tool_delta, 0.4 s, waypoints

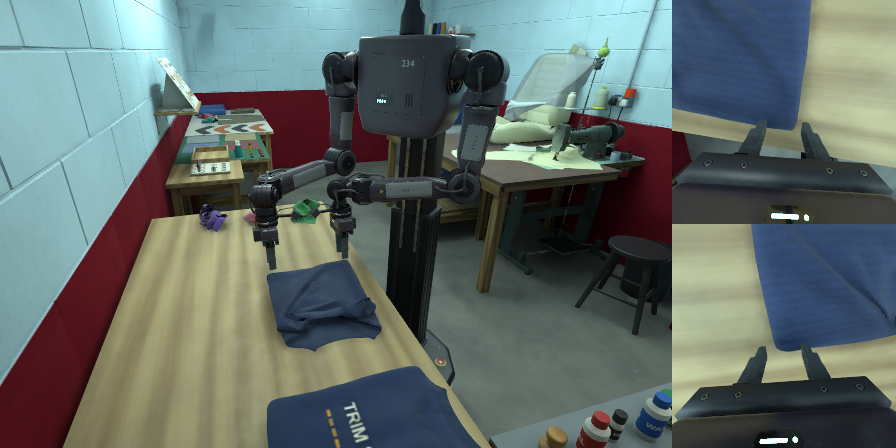R -199 592 995, 5 99 -13, 28 -13 -95, 49. L 20 594 1063, 4 99 -13, -27 14 95, 49. Base. Camera 1463, 0 42 91, 100 0 0

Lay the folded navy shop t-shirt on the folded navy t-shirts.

R499499534500499500500 L501506534 B499499500
